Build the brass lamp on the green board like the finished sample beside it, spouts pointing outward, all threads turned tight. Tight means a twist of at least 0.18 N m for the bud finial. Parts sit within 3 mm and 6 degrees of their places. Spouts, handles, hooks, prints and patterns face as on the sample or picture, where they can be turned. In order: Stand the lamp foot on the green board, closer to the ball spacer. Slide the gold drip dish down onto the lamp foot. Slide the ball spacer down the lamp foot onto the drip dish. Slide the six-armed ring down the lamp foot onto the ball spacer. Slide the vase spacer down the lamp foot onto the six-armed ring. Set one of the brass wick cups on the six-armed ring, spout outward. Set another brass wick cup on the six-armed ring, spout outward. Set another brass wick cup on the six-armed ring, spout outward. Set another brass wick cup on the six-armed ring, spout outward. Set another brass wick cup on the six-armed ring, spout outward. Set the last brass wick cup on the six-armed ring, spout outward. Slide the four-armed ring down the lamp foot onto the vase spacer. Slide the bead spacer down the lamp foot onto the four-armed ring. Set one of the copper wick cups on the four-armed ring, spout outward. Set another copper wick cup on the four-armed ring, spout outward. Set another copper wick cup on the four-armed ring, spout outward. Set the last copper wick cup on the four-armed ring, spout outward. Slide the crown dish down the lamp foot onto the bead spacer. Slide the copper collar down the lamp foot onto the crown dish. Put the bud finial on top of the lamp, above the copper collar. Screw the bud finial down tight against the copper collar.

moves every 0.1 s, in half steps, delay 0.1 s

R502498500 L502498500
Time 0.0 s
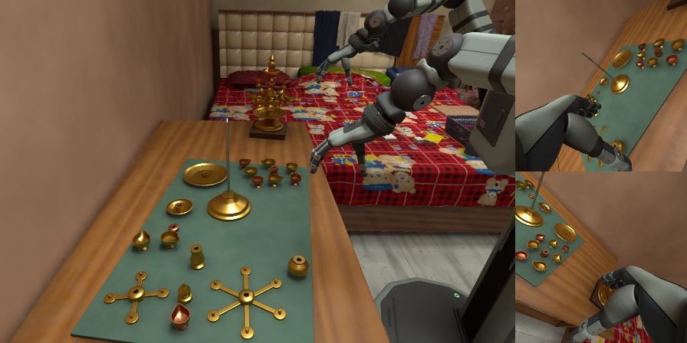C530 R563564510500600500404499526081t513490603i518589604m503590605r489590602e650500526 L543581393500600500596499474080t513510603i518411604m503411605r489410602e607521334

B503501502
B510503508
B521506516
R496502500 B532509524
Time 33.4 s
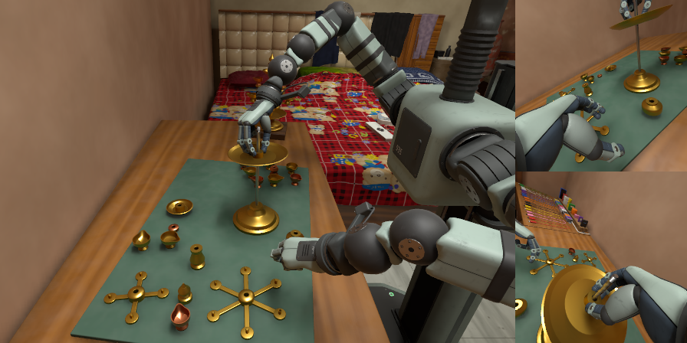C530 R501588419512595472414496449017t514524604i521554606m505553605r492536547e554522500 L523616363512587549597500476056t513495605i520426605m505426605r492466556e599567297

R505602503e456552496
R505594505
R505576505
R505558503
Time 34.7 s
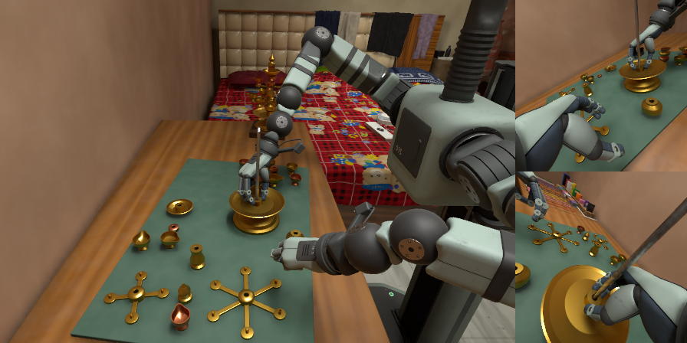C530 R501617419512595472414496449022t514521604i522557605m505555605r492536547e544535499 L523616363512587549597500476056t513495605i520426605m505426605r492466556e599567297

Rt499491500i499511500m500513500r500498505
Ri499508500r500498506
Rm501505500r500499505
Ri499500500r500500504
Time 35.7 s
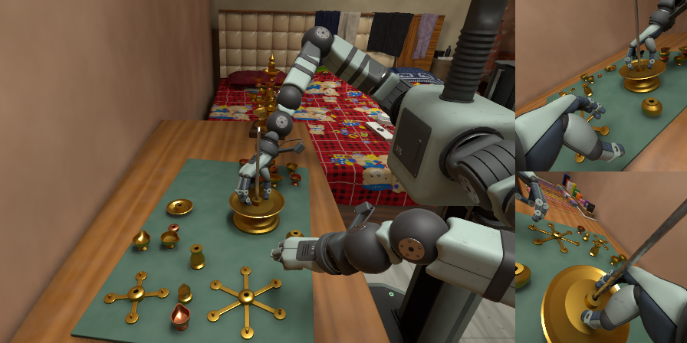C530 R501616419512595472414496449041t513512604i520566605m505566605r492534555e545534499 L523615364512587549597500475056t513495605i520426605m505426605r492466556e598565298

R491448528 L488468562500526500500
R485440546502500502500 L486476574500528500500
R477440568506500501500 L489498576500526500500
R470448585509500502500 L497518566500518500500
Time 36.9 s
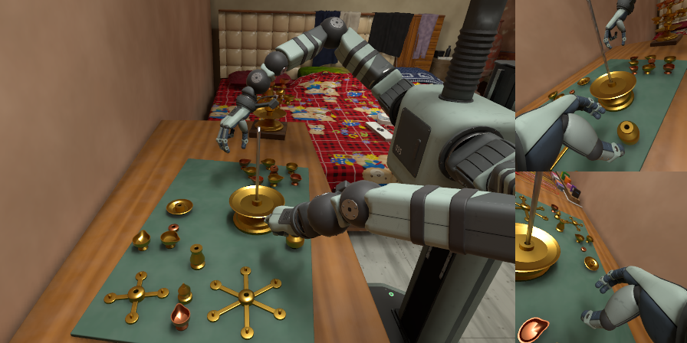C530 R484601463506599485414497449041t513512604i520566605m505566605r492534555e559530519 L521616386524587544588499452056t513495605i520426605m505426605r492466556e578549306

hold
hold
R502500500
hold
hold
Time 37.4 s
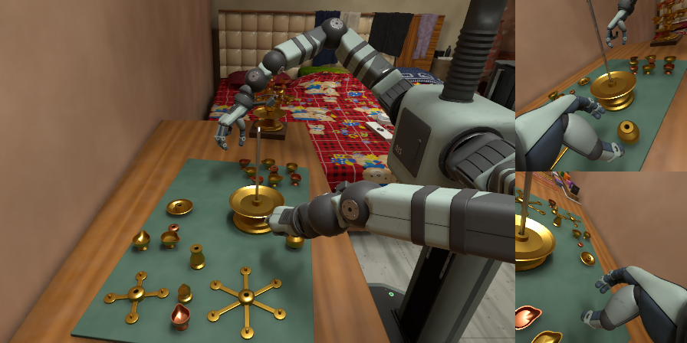C530 R483602467505599486414497449041t513512604i520566605m505566605r492534555e559530519 L521616385524587544588500452056t513495605i520426605m505426605r492466556e578549306

R502498500 L503508505
L507520513
L513534522
L516544527500500502500t500498500i500501500m500502500
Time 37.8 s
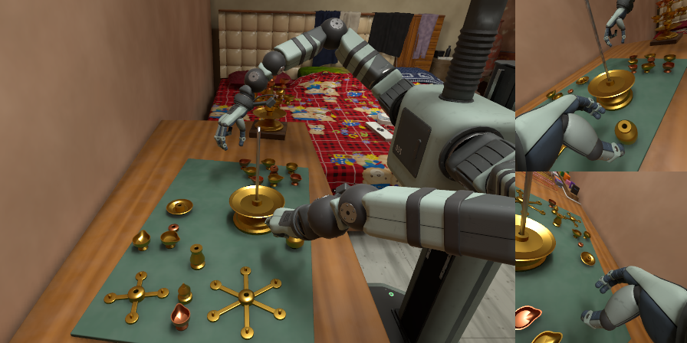C530 R483602467505599486414498449041t513512604i520566605m505566605r492534555e559530519 L522620388524587544588499452056t513495605i520426605m505426605r492466556e575550307

L513542526t500495500i500504500m500505500
L512534520
L509524515t500495500i500504500m500505500
L508516509t500496500i500505500m500505500
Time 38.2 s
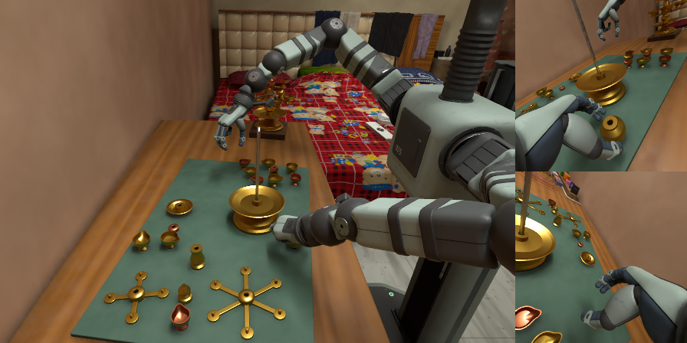C530 R483602467505599486414498449041t513512604i520566605m505566605r492534555e559530519 L524628392524587544588500452047t513490605i520430605m505431605r492466556e571552309

L505508503t500496500m500505500
Lt500496500i500505500m500505500
Lt500496500i500501500m500505500
Lt500501500m500505500
Lt500496499i500502499m500502499
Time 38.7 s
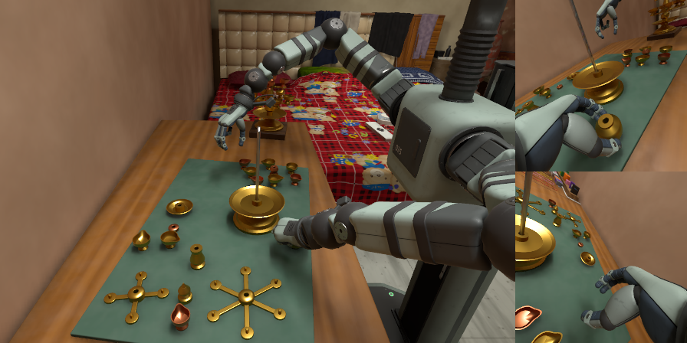C530 R483602467505599486414497449041t513512604i520566605m505566605r492534555e559530519 L524629393524587544588500452039t513488605i520434606m505437606r492466556e570553309

Lt500488498i500506499m500504498r500500498
Lt501479496i499509498m500507497
Li499509499m500508498r500500497
Lt501480496i499510499m500510498
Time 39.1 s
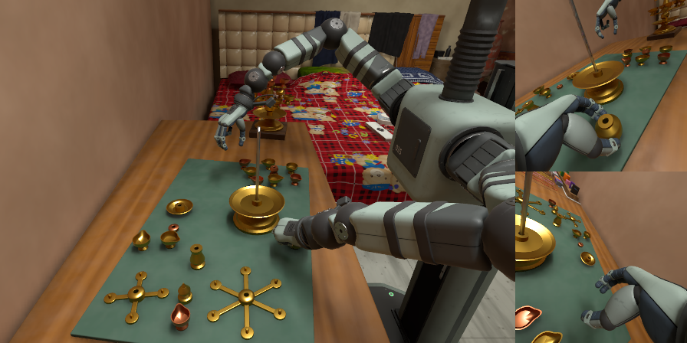C530 R483602467505599486414497449041t513512604i520566605m505566605r492534555e559530519 L524629393524587544588500452036t513485604i520435605m505437605r492466554e570553309

Lr500500498
Lr500500498
Lt502481496r500500498
L502496502
L502488502r500500498
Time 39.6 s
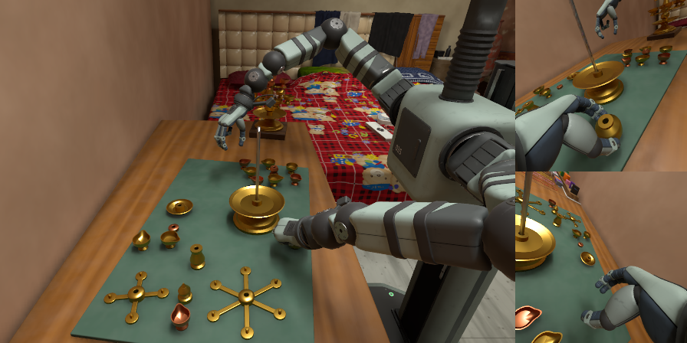C530 R483602467505599486414497449041t513512604i520566605m505566605r492534555e559530519 L524629393524587544588500452036t513486604i520435605m505438605r492466551e570552309

L500476502
L493454504e506488501
L485434507i499510498r500499498
L476416513502500500500
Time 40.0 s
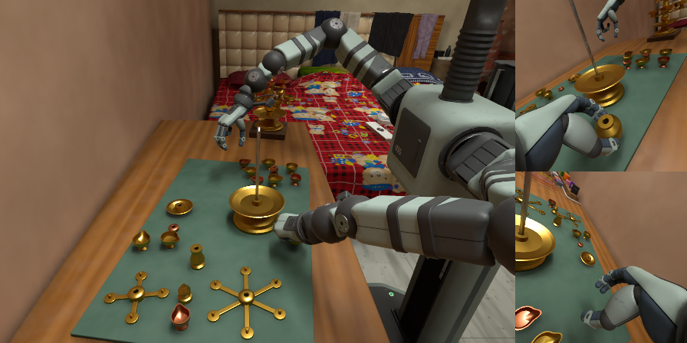C530 R483602467506599486414498449041t513512604i520566605m505566605r492534555e559530519 L523623393524587544588500452036t513486604i520435605m505438605r492466549e572549309

L467404517
L461398518
L456396517r499499499
L456398517500498502500
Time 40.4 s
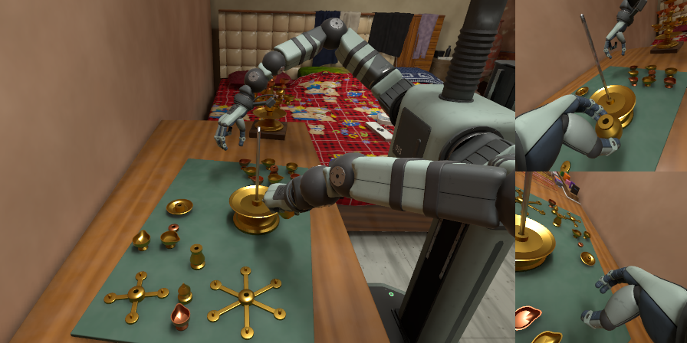C530 R483602467506599486414498449041t513512604i520566605m505566605r492534555e559530519 L515603397524586545588501452036t512486604i520436605m505438605r492465548e571539314

L456398517
L459398518
L459398518
L461398520500502500500
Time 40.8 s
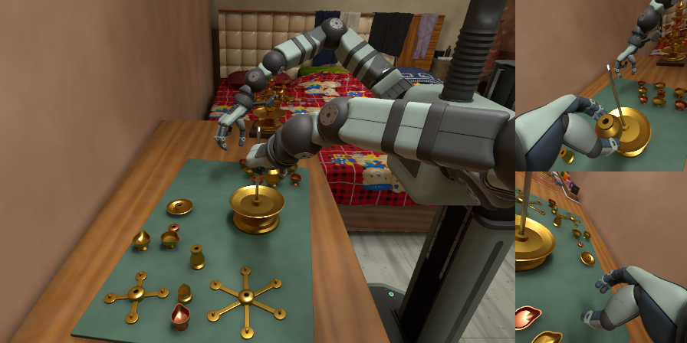C530 R483602467506599486414498449041t513512604i520566605m505566605r492534555e559530519 L506582400523586545588501453036t512486604i520436605m505438605r491464547e570529321

L462400522
L468412525
L476430525
L489458527t503480496r500499500
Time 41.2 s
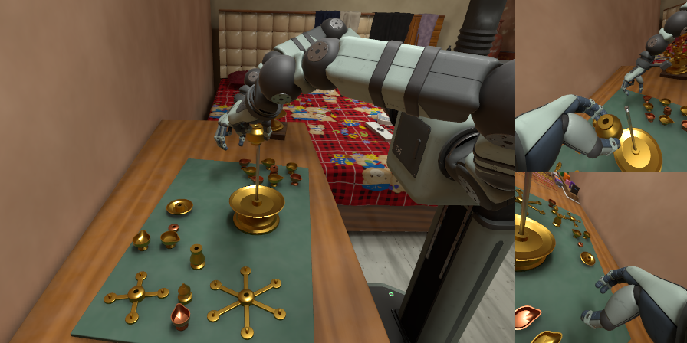C530 R483602467506599486414498449041t513512604i520566605m505566605r492534555e559530519 L498563405524586545588501452036t512486604i520436605m505438605r491464547e567522331

L499482527502500502500
hold
L503498504
L502498500500500500500
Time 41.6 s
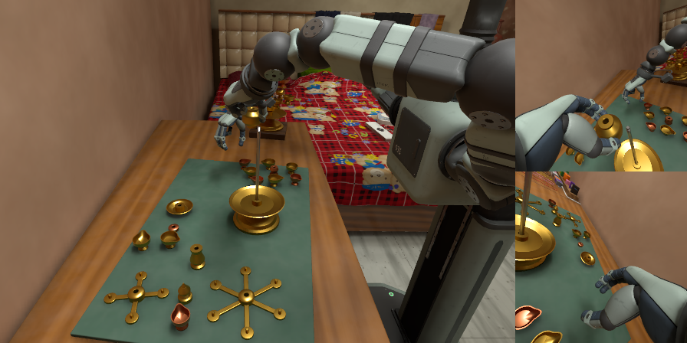C530 R483602467506599486414497449041t513512604i520566605m505566605r492534555e559530519 L497559410523586545588502452036t513486605i520436605m505438605r491464547e566521333

hold
hold
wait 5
L504498497
hold
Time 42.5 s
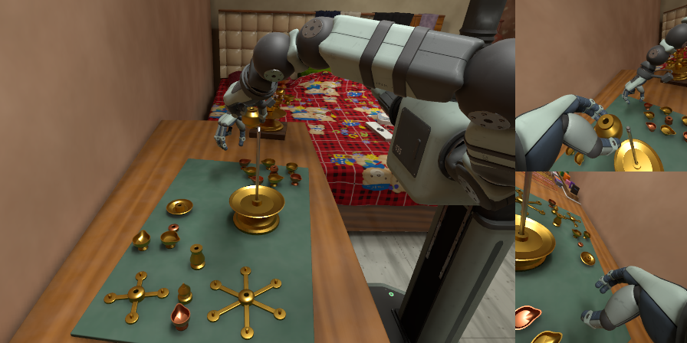C530 R483602467506599486414497449041t513512604i520566605m505566605r492534555e559530519 L497559410523586545588502452036t513486605i520436605m505438605r491463547e566521333

hold
hold
L508496509
L514496520e493504505
L520498529
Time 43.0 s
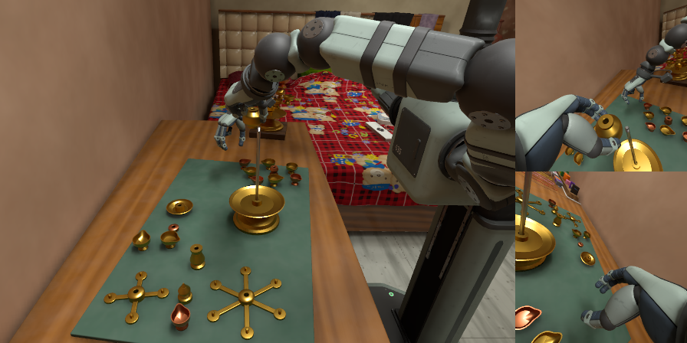C530 R483602467506599486414498449041t513512604i520566605m505566605r492534555e559530519 L497559411523586545588502452036t513486605i520436605m505438605r491463547e566521333

L521500533
L515506526
L509512513
L505514503
